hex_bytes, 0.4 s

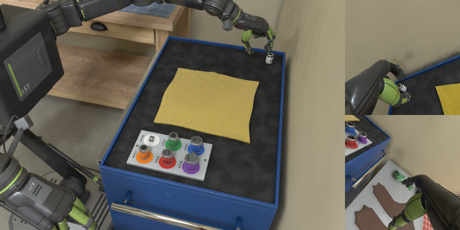R -214 608 327, 0 100 0, 96 0 -27, 96, tips 15 -12 123, 24 105 124, 6 106 125, -10 40 66, -21 39 60. L 291 617 954, 29 96 1, -96 29 1, 36, tips 15 -21 124, 24 -72 126, 6 -72 125, -10 -40 66, -22 -39 59. Base. Camera 1674, 0 70 72, 100 0 0

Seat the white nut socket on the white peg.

80080080080080080000080080080080080080080080080080080080080080080054F5A493C8707F17869EC800800800800800800800800800800800800800800800800800800
